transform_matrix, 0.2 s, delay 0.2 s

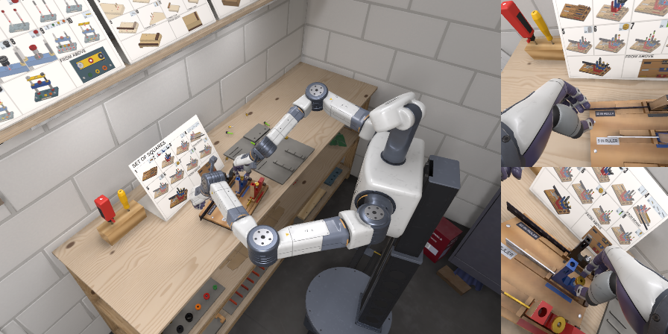R 623 -57 99, 0 3 -100, 100 1 0, 6, tips 15 31 124, 16 60 125, 7 45 63, -10 43 56, -22 42 51. L 690 153 148, -13 -40 -91, -94 -25 24, 18, tips 15 -31 124, 21 -64 125, 4 -63 125, -12 -64 122, -27 -66 110. Base. Camera 172 970 1253, 26 -67 -70, -93 -36 -1
right matrix: -0.011 1.000 -0.001 0.623 1.000 0.011 0.029 -0.057 0.029 -0.001 -1.000 0.099; gripper: 0.006; thumb: 0.015 0.031 0.124; index: 0.016 0.060 0.125; middle: 0.007 0.045 0.063; ring: -0.010 0.043 0.056; little: -0.022 0.042 0.051
left matrix: 0.324 -0.937 -0.130 0.690 -0.882 -0.250 -0.399 0.153 0.341 0.244 -0.908 0.148; gripper: 0.018; thumb: 0.015 -0.031 0.124; index: 0.021 -0.064 0.125; middle: 0.004 -0.063 0.125; ring: -0.012 -0.064 0.122; little: -0.027 -0.066 0.110
base: 0.000 0.000 0.000

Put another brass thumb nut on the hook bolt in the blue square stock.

right matrix: 0.588 0.809 -0.003 0.624 0.809 -0.588 0.004 -0.056 0.002 -0.004 -1.000 0.097; gripper: 0.000; thumb: 0.016 0.039 0.122; index: 0.017 0.051 0.122; ring: -0.011 0.042 0.056; little: -0.021 0.041 0.052
